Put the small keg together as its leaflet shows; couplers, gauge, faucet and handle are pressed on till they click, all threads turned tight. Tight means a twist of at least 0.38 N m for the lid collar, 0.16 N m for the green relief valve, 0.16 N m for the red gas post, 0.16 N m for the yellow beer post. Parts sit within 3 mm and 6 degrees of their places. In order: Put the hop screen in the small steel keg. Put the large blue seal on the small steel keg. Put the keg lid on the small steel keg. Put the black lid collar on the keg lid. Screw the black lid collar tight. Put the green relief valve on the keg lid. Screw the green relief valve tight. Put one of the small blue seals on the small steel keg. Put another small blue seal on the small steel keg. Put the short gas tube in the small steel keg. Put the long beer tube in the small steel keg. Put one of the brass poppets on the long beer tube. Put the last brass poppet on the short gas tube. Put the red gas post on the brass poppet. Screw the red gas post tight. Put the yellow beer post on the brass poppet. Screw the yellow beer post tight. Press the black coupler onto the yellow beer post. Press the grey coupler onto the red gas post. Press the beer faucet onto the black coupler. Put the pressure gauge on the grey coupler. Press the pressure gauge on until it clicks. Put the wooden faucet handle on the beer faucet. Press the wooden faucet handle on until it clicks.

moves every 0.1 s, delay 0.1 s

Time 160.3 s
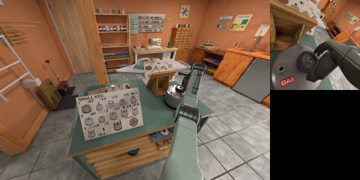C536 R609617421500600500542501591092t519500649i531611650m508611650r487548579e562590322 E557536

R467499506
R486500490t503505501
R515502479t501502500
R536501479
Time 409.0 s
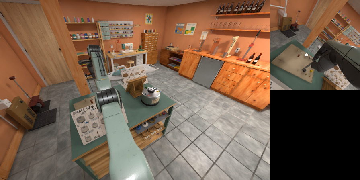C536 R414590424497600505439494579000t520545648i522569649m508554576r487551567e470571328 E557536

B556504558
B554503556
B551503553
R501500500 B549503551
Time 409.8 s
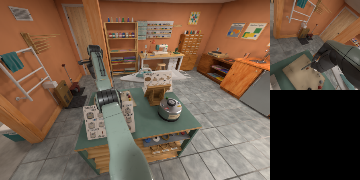C536 R415590424497600505439494579000t520545648i522569649m508554576r487551567e470571328 E557536

B537502538
B534501533
B532501530
R501499500 B529501528
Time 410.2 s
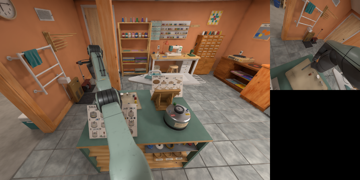C536 R415590424497600505439494579000t520545648i522569649m508554576r487551567e470571328 E557536

R501499500 B526501525
B522500520
B519500517
R501499500 B516500516
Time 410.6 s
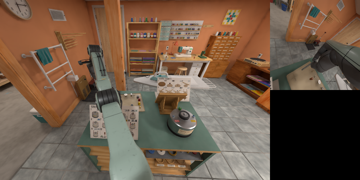C536 R415590424497600505439494579000t520545648i522569649m508554576r487551567e470571328 E557536

B512500513
B509500509
B506500507
B502500505
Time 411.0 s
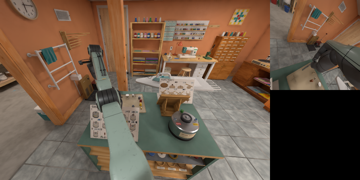C536 R415590424497600505439494579000t520545648i522569649m508554576r487551567e470571329 E557536

R500500499
hold
hold
hold
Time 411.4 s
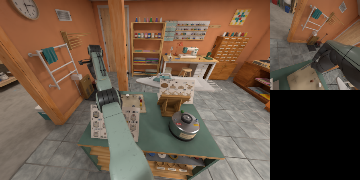C536 R415590424497600505439494579000t520545648i522569649m508554576r487551567e471571329 E557536

hold
hold
R516500497500501500500
R533501495500502500500
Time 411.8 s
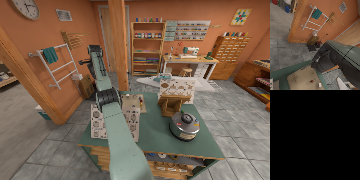C536 R416590424497600505439494579000t520545648i522569649m508554576r487551567e471571329 E557536

R545504494500503500500
R551504493499503500500
R554504493499503500500
R554503493499503500500
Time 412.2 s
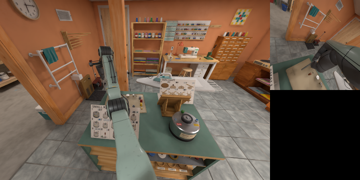C536 R436591421496600505443494582000t520545648i522569649m508554576r487551567e479586331 E557536

R553503492499503499500
R554503492499503499500
R554504492499503500500
R554504493499503500500
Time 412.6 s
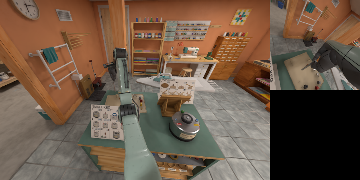C536 R459593418497600506447493585000t520545648i522569649m508554576r487551567e491597332 E557536

R554504492499503499500
R553504492499504499500
R552505491499504500500
R553504491499503500500
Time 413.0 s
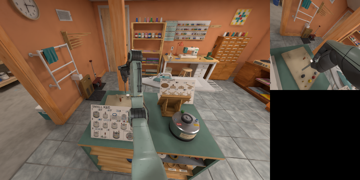C536 R483594414497600506452494587000t520545648i522569649m508554576r487551567e505604331 E557536

R553505491499503500500
R553505490499503500500
R552506490500503499500
R551506489500503499500
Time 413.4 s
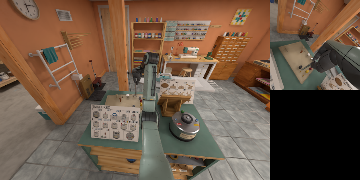C536 R507597410497600506456494590000t520545648i522569649m508554576r487551567e519608329 E557536

R551507489499503500500
R551508489499503500500
R551507488500503500500
R550507487500504500500
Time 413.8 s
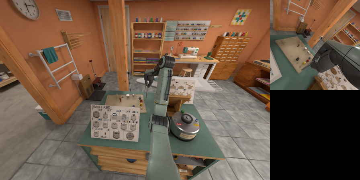C536 R529600405497600506460494591000t520545648i522569649m508554576r487551567e533612326 E557536

R550509487499504500500
R550510487499503499500
R550509487500503499500
R550509486500503500500
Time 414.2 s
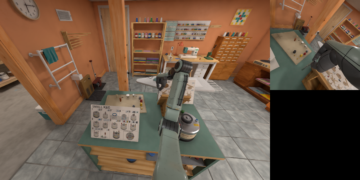C536 R552604399498600505465494594000t520545648i522569649m508554576r487551567e546615320 E557536

R549510485500503500500t500507498i500495499
R549511485500503500500
R549512485499504499500
R549512484500504499500
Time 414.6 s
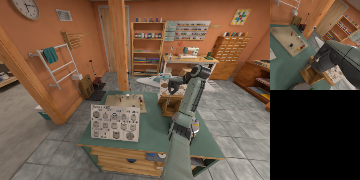C536 R574609393498600505470494595000t520546648i521569650m508554575r487551567e558616313 E557536

R548512484500503500500
R548512484500503500500
R549512484500503499500
R548513484
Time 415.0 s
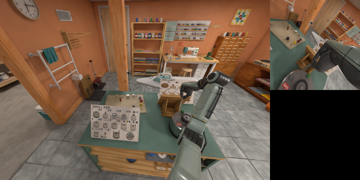C536 R596614386498600505475494597000t519546648i521569650m508554575r487551567e568616306 E557536

R548514484500501500500
R548515484
R547516484
R545517485
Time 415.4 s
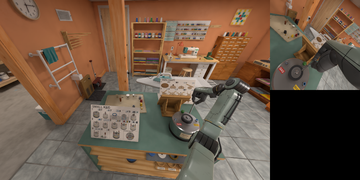C536 R618621378498600505476495597000t519546648i521569650m508554575r487551567e578613299 E557536

R537518488
R527518491
R515518495
R505515499
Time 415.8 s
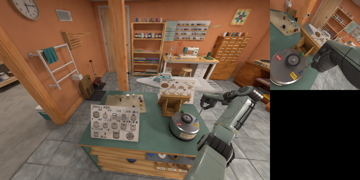C536 R633630373498600505476494597000t519546648i521569650m508554575r487551567e585609294 E557536

R500509500
hold
hold
hold
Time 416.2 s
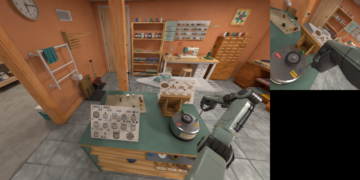C536 R634633373498600505476494597000t519546648i521569650m508554575r487551567e585611293 E557536

hold
hold
hold
hold
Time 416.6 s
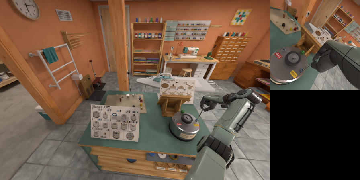C536 R634633373499600505476494597000t519546648i521569650m508554575r487551567e585611293 E557536

hold
hold
hold
R500500502
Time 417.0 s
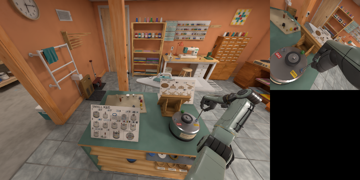C536 R634633373498600505476494597000t519546648i521569650m508554575r487551567e585611293 E557536

Rt501505499i501493498
R499499501
hold
R500500500
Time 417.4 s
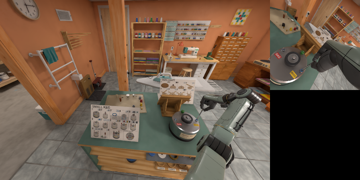C536 R633633374499600505476494597000t519545648i522569650m508554575r487551567e585610293 E557536

hold
hold
hold
hold
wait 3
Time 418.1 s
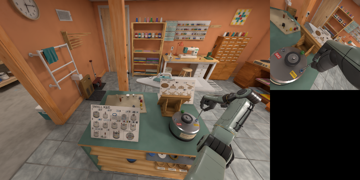C536 R634633374499600505476494597000t519545648i522569650m508554575r487551567e585610293 E557536

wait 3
R500503499
R500506499
R500507499
R500507500
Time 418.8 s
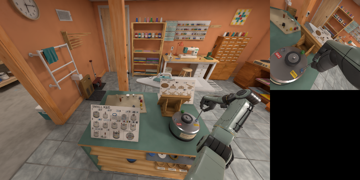C536 R634634374498600505476495597000t519545648i522569650m508554575r487551567e584611293 E557536

R500510500
R500514500
R500520500
R500525499
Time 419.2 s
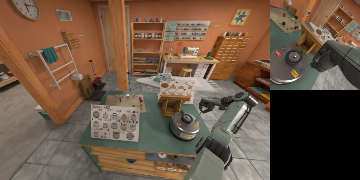C536 R634639374499600505476494597000t519545648i522569650m508554575r487551567e584613292 E557536

R500529499
R500531500
R500530500
R500525500
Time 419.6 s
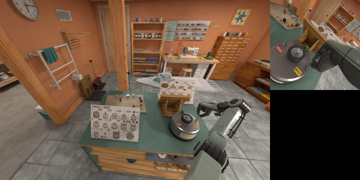C536 R634652373498600505476495597000t519545648i522569650m508554575r487551567e582618291 E557536

R500520499
R500515500
R500511500
R500507500
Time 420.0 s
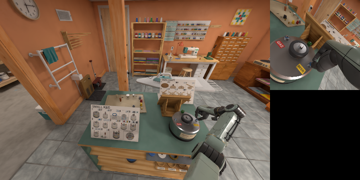C536 R634661373498600505476495597000t519545648i522569650m508554575r487551567e581621290 E557536

hold
R499501500
hold
hold
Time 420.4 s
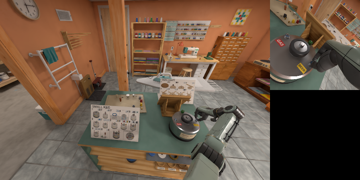C536 R634663373498600505476494597000t519545648i522569650m508554575r487551567e580622290 E557536

Rt501505498i500496499
Rt500502500i500499500
Rt500499500i500501500
hold
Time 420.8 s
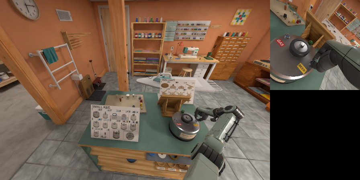C536 R634663373499600505476495597000t519545648i521569650m508554575r487551567e580622290 E557536

Rt500499500
Rt500499500i500501500
Rt500497500i499503500
Rt500493500i499506500m500498503r500499504
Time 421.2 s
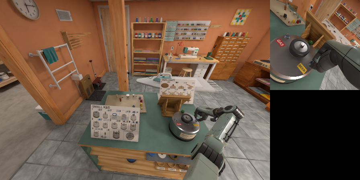C536 R634663373499600505476495597000t519543649i522570650m508554575r487551567e580622290 E557536

Rt500495500m500499505r500499506
Rm500499509r500499506
R500497500m500500508r500499507
R498485500m500500504r500499506
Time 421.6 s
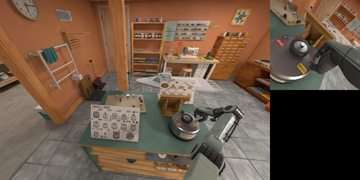C536 R634663373499600505476494597008t519537649i521576650m508552581r487550573e580622290 E557536

R493472499m500500503r500499505
R481471499m500500503
R469476500
R460481500m499500503
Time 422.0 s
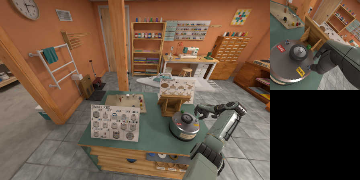C536 R629654373499600506476494597008t519537649i521576650m508552587r487549579e579623290 E557536

R453487500
R449493499
R447496498
R448500498
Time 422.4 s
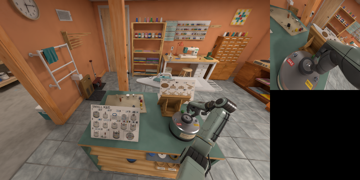C536 R610647373499600506476494597008t519537649i521576650m508552590r487549580e568634290 E557536

R448504498
R448507497499500501500
R449509497
R454509497
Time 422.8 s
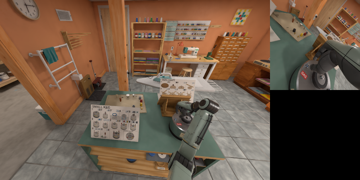C536 R586648372499600505476495597008t519537649i521576650m508552590r487549580e555645288 E557536

R462509497
R472508498
R480506499
R488503499
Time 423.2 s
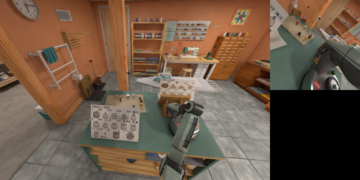C536 R569652371499600505476495597008t519537649i521576650m508552590r487549580e545652285 E557536

R495501499
hold
hold
R500500500500501500500
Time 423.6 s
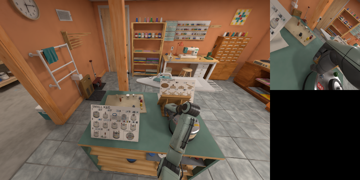C536 R566653370499600505476495597008t519537649i521576650m508552590r487549580e543653285 E557536

R500500500
B502500503
B507500512
B515500525
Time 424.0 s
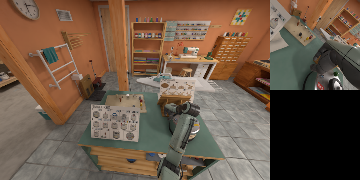C536 R566653371499600505477495597008t519537649i521576650m508552590r487549580e543653285 E557536

R500501502 B522501537
B527501547
R500501502500499500500 B530501552
B533502556
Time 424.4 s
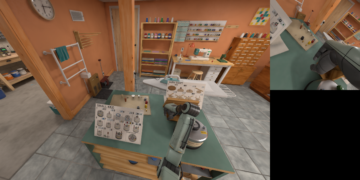C536 R565653371499600505477495597008t519537649i521576650m508552590r487549580e543653285 E557536

B534502558
B532502555
B529502550
B526501543
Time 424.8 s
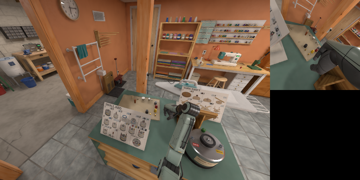C536 R565653371499600505476495597008t519537649i521576650m508552590r487549580e543653285 E557536

B520501533
B514501524
B507500512
R500499498
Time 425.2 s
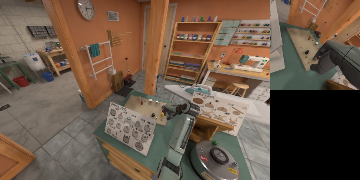C536 R565653371499600505476495597008t519537649i521576650m508552590r487549580e543653285 E557536

hold
hold
hold
hold
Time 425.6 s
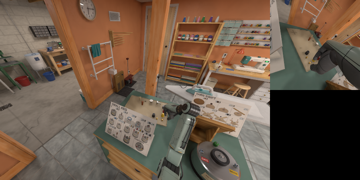C536 R566653371499600505476495597008t519537649i521576650m508552590r487549580e543653285 E557536

R503507512500502500500
R505515525500505500500
R506523532500506500500
R506530535500507500500
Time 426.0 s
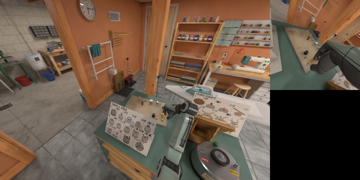C536 R567656376499600505480495598008t519537649i521576650m508552590r487549580e543652287 E557536

R507535534500508499500
R506537530501508499500
R505540526501508499500
R504541522501507499500
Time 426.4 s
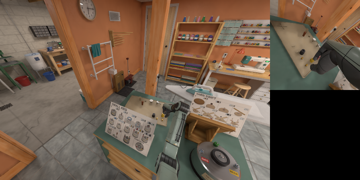C536 R570671390499600504491496599008t519537649i521576650m508552590r487549580e541651290 E557536

R503536516501505499500
R502530510
R501523506502501500500
R500517502
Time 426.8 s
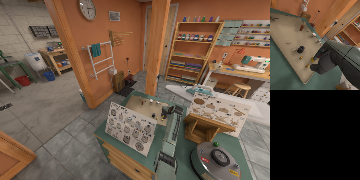C536 R571687398500600504498496600008t519537649i521576650m508552590r487549580e539650291 E557536

R500509500
R500503500
hold
hold
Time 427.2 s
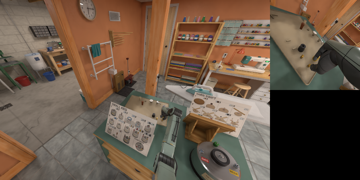C536 R572691399499600505498495600008t519537649i521576650m508552590r487549580e539651290 E557536

hold
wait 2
R500505499
R500511499
R500514499
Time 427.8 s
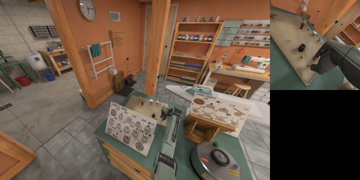C536 R572692398500600505498495600008t519537649i521576650m508552590r487549580e539651290 E557536

R500514500
R500512500
R500509500
hold
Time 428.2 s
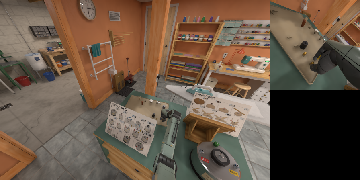C536 R572698398499600505498495600008t519537649i521576650m508552590r487549580e539652289 E557536

hold
hold
Rt500503500i500497500
Rt501505500i501495500
